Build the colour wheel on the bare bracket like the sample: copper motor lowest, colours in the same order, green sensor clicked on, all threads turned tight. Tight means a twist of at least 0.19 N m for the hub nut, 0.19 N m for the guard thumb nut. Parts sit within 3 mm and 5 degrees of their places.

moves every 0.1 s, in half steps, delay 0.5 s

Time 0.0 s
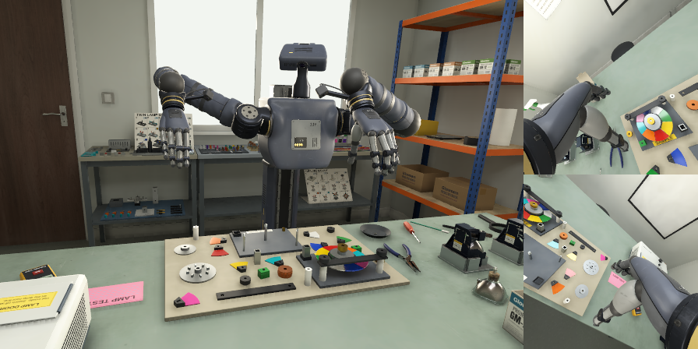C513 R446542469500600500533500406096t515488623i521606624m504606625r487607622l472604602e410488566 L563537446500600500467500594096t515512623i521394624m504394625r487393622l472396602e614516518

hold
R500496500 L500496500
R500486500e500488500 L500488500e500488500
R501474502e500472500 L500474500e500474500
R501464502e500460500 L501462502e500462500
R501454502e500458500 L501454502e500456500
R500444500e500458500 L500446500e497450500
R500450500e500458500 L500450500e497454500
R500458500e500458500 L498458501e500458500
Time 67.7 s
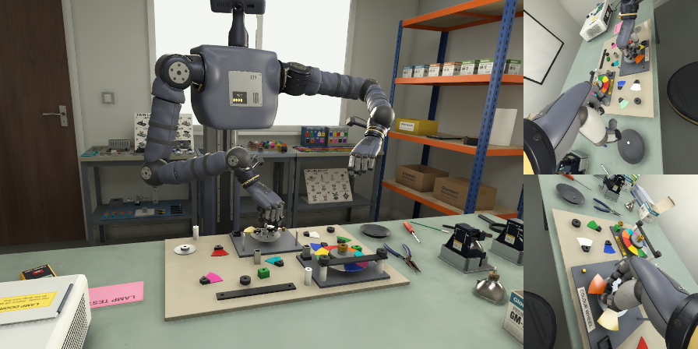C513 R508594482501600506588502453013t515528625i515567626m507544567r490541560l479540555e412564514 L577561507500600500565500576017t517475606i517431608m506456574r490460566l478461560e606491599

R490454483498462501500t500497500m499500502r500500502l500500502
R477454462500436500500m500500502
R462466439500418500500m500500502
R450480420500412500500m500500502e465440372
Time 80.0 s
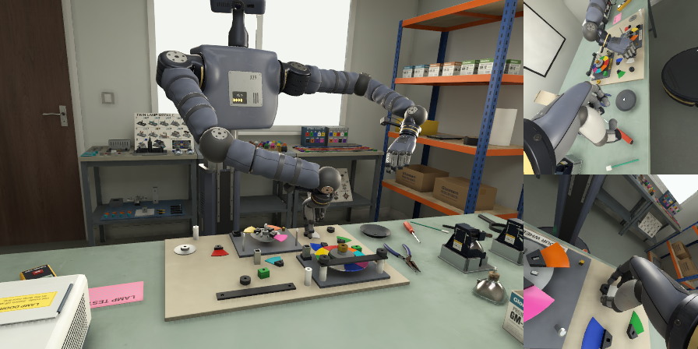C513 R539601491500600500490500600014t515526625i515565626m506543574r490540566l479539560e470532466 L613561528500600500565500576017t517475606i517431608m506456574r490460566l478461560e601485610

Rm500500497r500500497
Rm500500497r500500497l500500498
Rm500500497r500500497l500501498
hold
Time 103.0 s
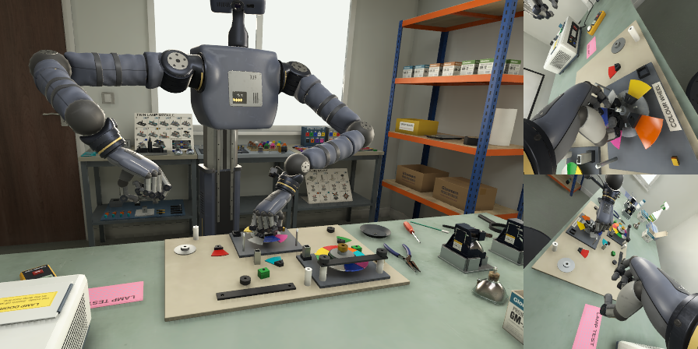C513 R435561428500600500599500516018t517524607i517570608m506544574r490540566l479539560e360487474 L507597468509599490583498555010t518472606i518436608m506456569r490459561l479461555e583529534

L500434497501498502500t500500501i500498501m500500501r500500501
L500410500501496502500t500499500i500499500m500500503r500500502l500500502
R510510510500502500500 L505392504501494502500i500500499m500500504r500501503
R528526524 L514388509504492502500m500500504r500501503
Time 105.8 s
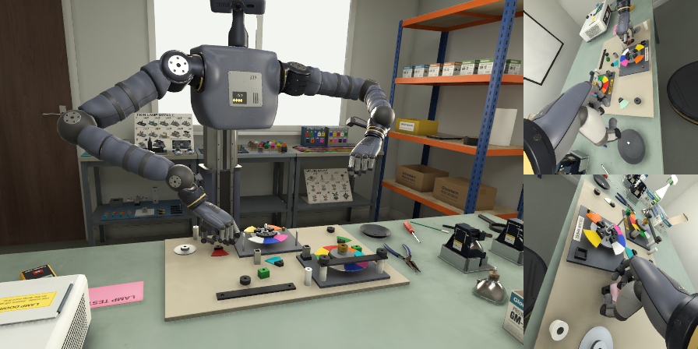C513 R473602461500600500600500490018t517524607i517570608m506544574r490540566l479539560e376524470 L577561507500600500566500575014t517474607i517432608m506457574r491460566l478461559e606492599

hold
Rt500505500i500495500
R498500501
Ri500495500
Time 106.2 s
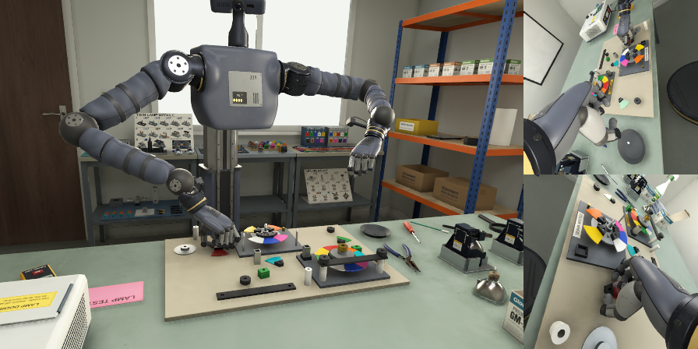C513 R473605461500600500599500489018t517524607i517570608m506544574r490540566l479539560e377525471 L577561507500600500566500575014t517474607i517432608m506457574r491460566l478461559e606492599

Ri500495500
Rt500498500i500499500
Rt500499499i500498499m500500498r500500499l500500499
Rm500500497r500500497l501500498
Rt500502499i500497499m500500497l501500497
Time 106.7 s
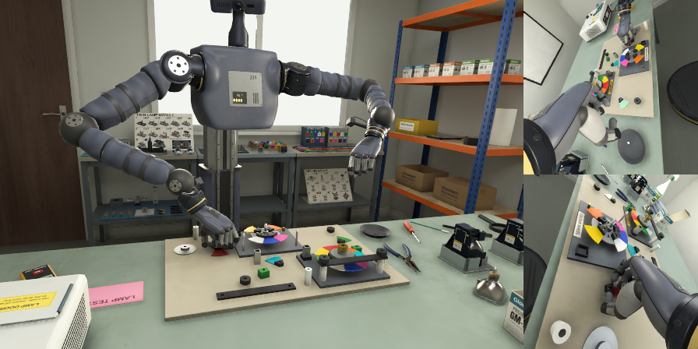C513 R473605461500600500599500489012t517528607i517566608m506544574r490540566l479539560e376525471 L577561507500600500566500575014t517474607i517432608m506457574r491460566l478461559e606492599

Rm500500497r500500497
Rr500501498l500501498
Rm500500498
Rl500501499
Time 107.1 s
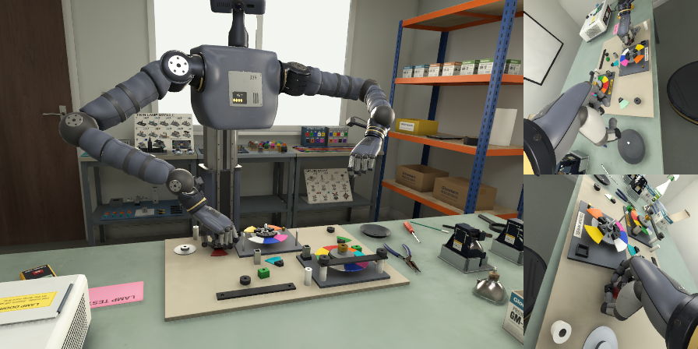C513 R473605461500600500599500489012t517527606i518564608m506544573r490540565l479539559e376525471 L577561507500600500566500575014t517474607i517432608m506457574r491460566l478461559e606492599

hold
Rr500500499 Lt500501501i500499502m500500501
Lt500506509i499492511m499499512
Lt500520517i501477517m499488533
Lt499531516i504468514m499458547
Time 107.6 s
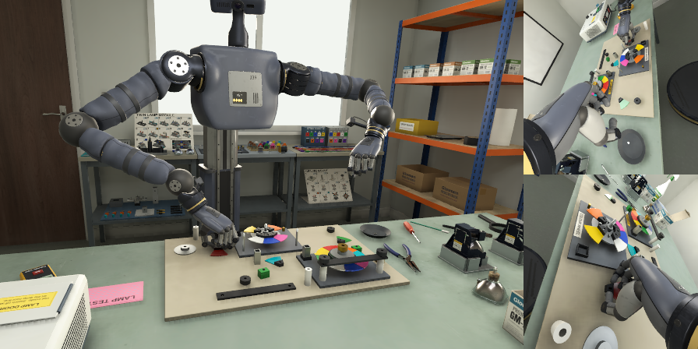C513 R473605461500600500599500489010t517528606i518563608m507544569r490541562l479540556e376525471 L577561507500600500566500575014t517474607i517432608m506457574r491460566l478461559e606492599

Lt500532507i504472505m500445539
Lt498520500i506486499m501450518
Lt498509498i504495499m501471503
hold
hold
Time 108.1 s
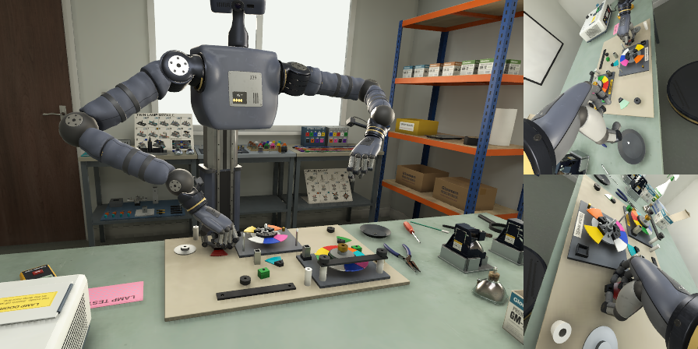C513 R473605461500600500599500489010t517528606i518563608m507544569r490541561l479540555e376525471 L577561507500600500566500575049t517491623i518409625m505446607r491460566l478461559e606492599

Lt500501500m500498500
hold
hold
hold
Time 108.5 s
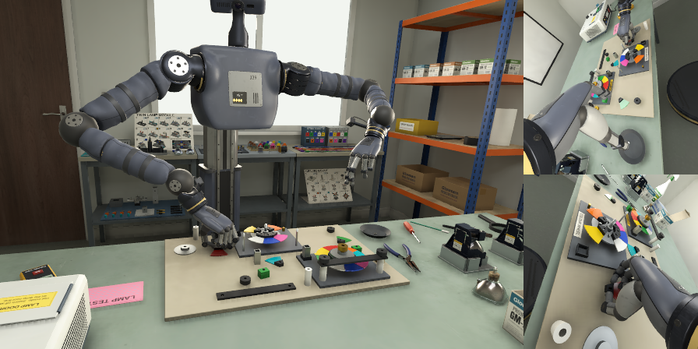C513 R473605461500600500599500489010t517528606i518563608m507544569r490541561l479540555e376525471 L577561507500600500566500575096t515511623i523397625m506395626r491460566l478461559e606492599

R500494500 Lt500492502i500508501m500508500
R500488500 Lt500488502i500512501m500512500
R500484500500496500500 Lm500511500
R501484502500490500500 Lt500489500m500511500
R501482502500484500500 Lt500491500i500505499m500512500
R501482502500480500500 Lt500491499i500509499m500512499
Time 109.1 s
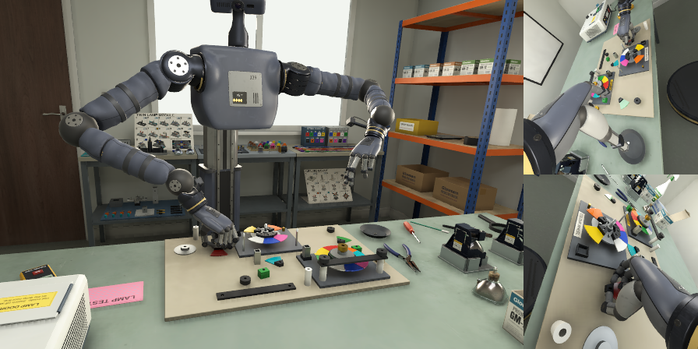C513 R473605461500600500599500489010t517528606i518563608m507544569r490541561l479540555e376525471 L577561507500600500566500575096t515512623i523396625m506394626r491460566l478461559e606492599

R501480502500476500500 Lt500491500i500510500m500512500
R501480502500474500500 Lt500490500i500510500m500512500
R504482502500472500500 Lt500490500i500512500m500511500
R505484504500470500500 Lt500491500i500510500m500505500
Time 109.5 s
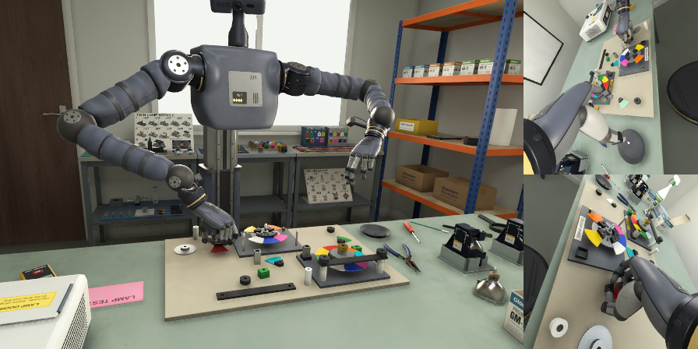C513 R473602461500600500600500494010t517528606i518563608m507544569r490541561l479540555e376523470 L577561507500600500566500575075t515498625i523408626m506408626r491460566l478461559e606492599

R505484504500468500500 Lt500493500i500506500m500503500
R505484504500468500500 Lt500497500i500503500
R507486502501468502500 Lt500501500
R506488505501468502500 Lt500497499i500503499m500503499r500500499l501500499
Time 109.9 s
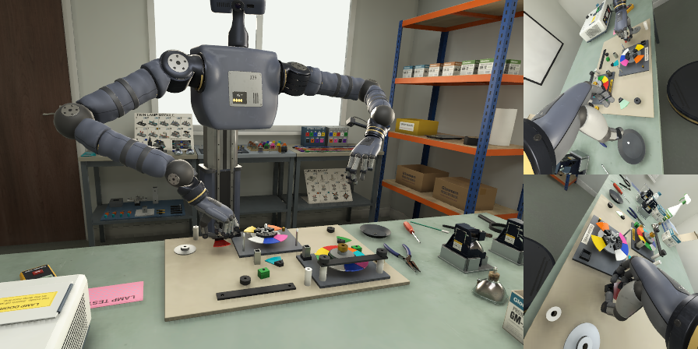C513 R473597462500600500599500515010t517528606i518563608m507544569r490541561l479540555e377519465 L577561507500600500566500575046t515485625i523422626m506425625r491460566l478461559e606492599

R506488505500468500500 Lt500498500i501500500m501500500r500500501l501500500
R506488505498470501500
R506490505498470501500 Li500499500
R508492507500468500500
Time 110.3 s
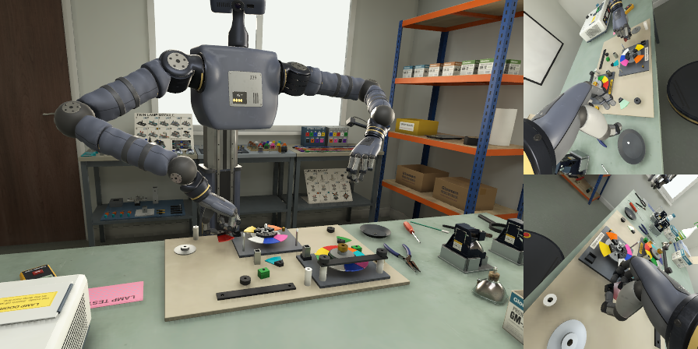C513 R474594462500600500594500535010t517528606i518563608m507544569r490541561l479540555e379518463 L577561507500600500566500575036t515479625i523428626m506428625r491460566l478461559e606492599

R509492506500468500500
R508492504500468500500
R509492506498468501500
R509492506498468501500
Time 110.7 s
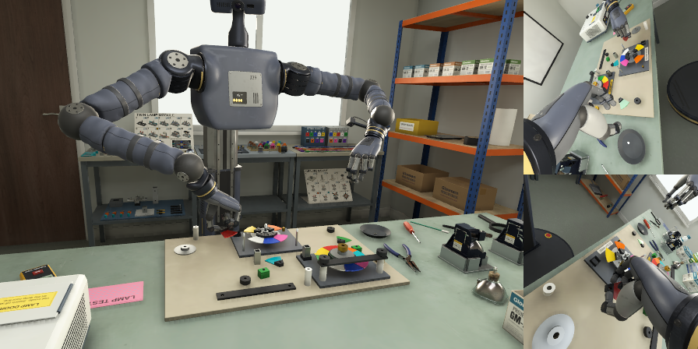C513 R476591464499600499581501559010t517528606i518563608m507544569r490541561l479540555e385519459 L577561507500600500566500575034t515478625i524429626m507428625r491460566l479461559e606492599

R508494507500470500500
R509494508500470500500
R510496507498468501500
R509496506498468501500
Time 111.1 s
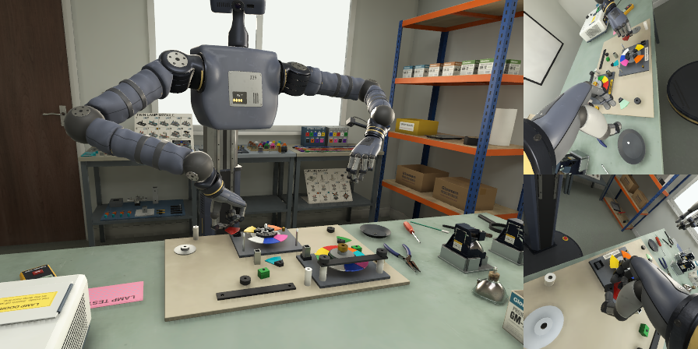C513 R478590465499600498564502577010t517528606i518563608m507544569r490541561l479540555e390521456 L577561507500600500566500575034t515478625i523429625m507428625r491460566l479461559e606492599

R510496507500468500500
R510496507500468500500
R512496509500470500500e535498487
R512496509500470500500
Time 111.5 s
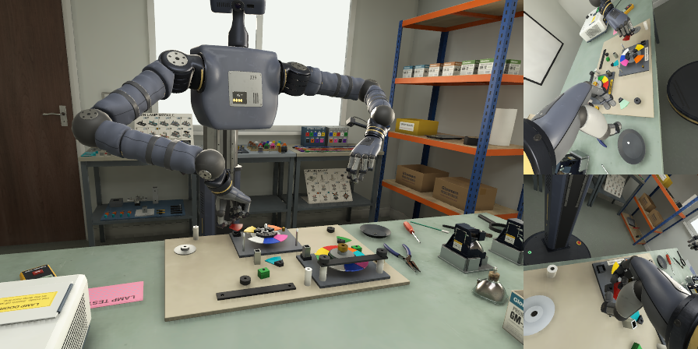C513 R480589466500600498547502588010t517528606i518563608m507544569r490541561l479540555e395522454 L577561507500600500566500575034t515478625i523429625m507428625r491460566l479461559e606492599

R512496509500468500500
R512498509500468500500
R513498508497468500500
R512498509497468500500i501497499
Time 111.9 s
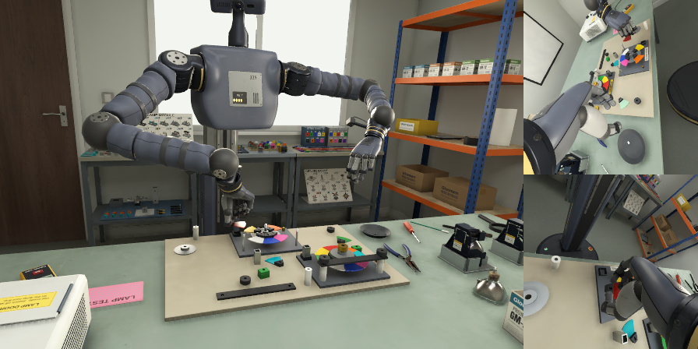C513 R482588468500600497522503598010t517528606i518563608m507544569r490541561l479540555e404523451 L577561507500600500566500575034t515478625i523429625m507428625r491460566l479461559e606491599

R513498510500470500500
R513500510500470500500
R514500509500468500500
R516500511500468500500
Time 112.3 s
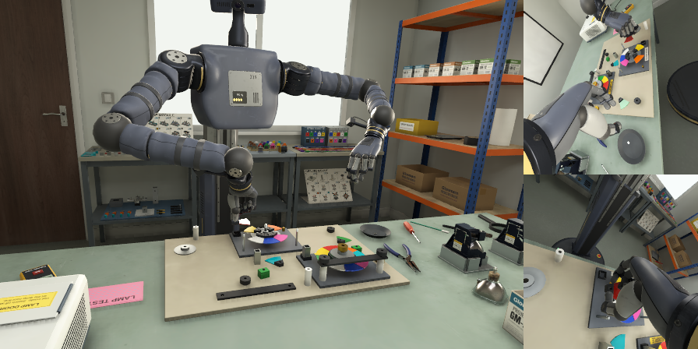C513 R485587470501600497498503600010t517528606i518563608m507544569r490541561l479540555e412524449 L577561507500600500566500575034t515478625i523429625m507428625r491460566l479461559e606491599

R517500512499468498500
R518500514499468498500
R518500514500470500500
R517500512498470501500
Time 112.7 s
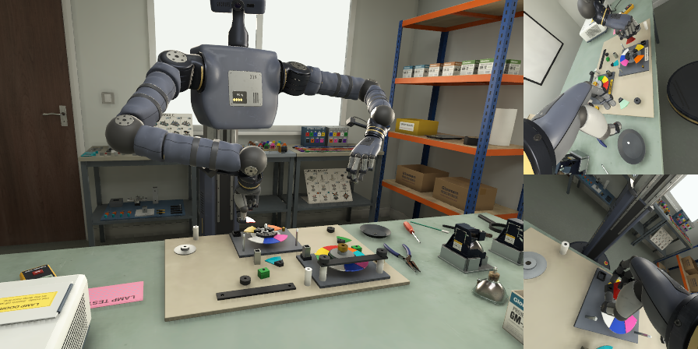C513 R488587472502600497474504597010t517528606i518563608m507544569r490541561l479540555e421524448 L577561507500600500566500575034t515478625i523429625m507428625r491460566l479461559e606491599

R517502512499468498500
R517502512499468498500
R516502511500468500500
R516502511500468500500
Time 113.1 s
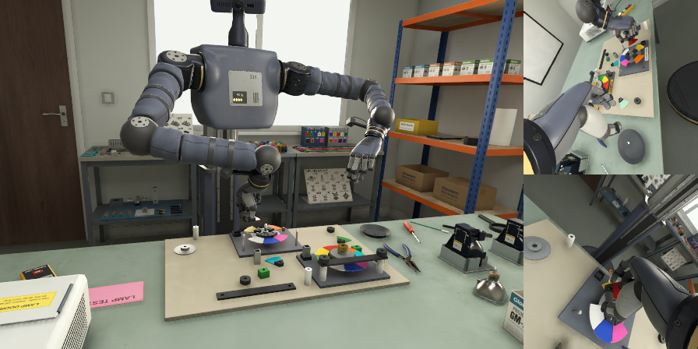C513 R491587474504600497454504589010t517528606i518563608m507544569r490541561l479540555e427525448 L577561507500600500566500575034t515478625i523429625m507428625r491460566l479461559e606491599

R514504509500468500500e537492500
R512504509500472500500
R508500507500482500500
hold
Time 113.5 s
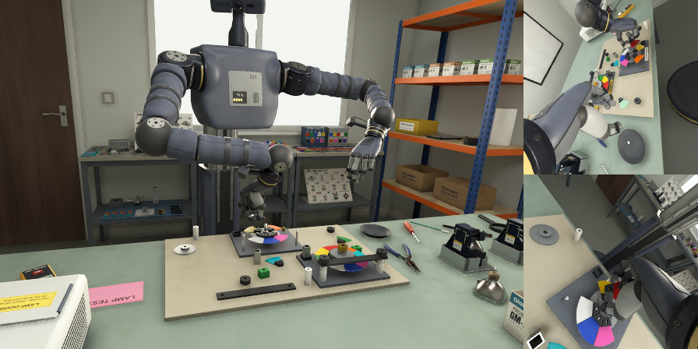C513 R495588477505600498435505576010t517528606i518563608m507544569r490541561l479540555e436525448 L577561507500600500566500575034t515478625i523429625m507428625r491460566l479461559e606491599

R500500500
hold
R500502500500498500500
R505502504499488498500
